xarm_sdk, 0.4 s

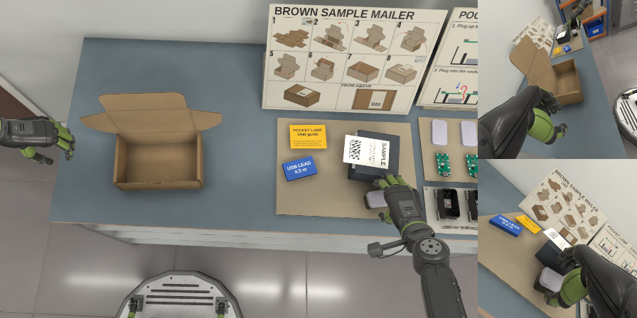R 420 -578 70, 27 2 -96, 96 10 27, 64, tips 15 8 124, 21 86 125, 4 86 125, -13 87 121, -27 88 109. L 482 200 169, -16 -7 -98, -40 92 0, 28, tips 15 -25 124, 21 -68 125, 4 -68 125, -12 -69 122, -27 -71 109. Base. Camera 214 -229 1014, 31 1 -95, 2 -100 0
right.set_servo_cartesian([420.0, -578.5, 70.3, 164.4, 0.6, 95.9])
right.set_gripper_position(564)
right.move_thumb(14.9, 7.5, 124.3)
right.move_index(21.0, 86.1, 125.4)
right.move_middle(4.2, 86.4, 125.0)
right.move_ring(-12.9, 86.7, 121.3)
right.move_little(-27.2, 88.5, 109.4)
left.set_servo_cartesian([482.2, 200.0, 168.9, -179.8, -10.0, -156.6])
left.set_gripper_position(246)
left.move_thumb(15.3, -25.2, 123.9)
left.move_index(21.5, -67.8, 125.0)
left.move_middle(4.0, -68.3, 124.9)
left.move_ring(-12.4, -68.9, 121.7)
left.move_little(-27.0, -70.9, 109.2)
base.move(0.0, 0.0, 0.0)

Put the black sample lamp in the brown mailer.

right.set_servo_cartesian([420.2, -576.4, 45.9, 164.0, 0.7, 95.6])
right.set_gripper_position(568)
right.move_thumb(15.0, 7.3, 124.3)
right.move_index(21.0, 86.3, 125.3)
right.move_middle(4.3, 86.8, 125.0)
right.move_ring(-12.9, 86.9, 121.3)
right.move_little(-27.1, 88.5, 109.4)
left.set_gripper_position(249)
left.move_thumb(15.3, -25.3, 123.9)
left.move_index(21.5, -67.5, 125.2)
left.move_middle(4.1, -68.4, 124.8)
left.move_ring(-12.4, -68.3, 121.7)
left.move_little(-27.1, -71.0, 109.2)
base.move(0.1, 0.0, 0.0)
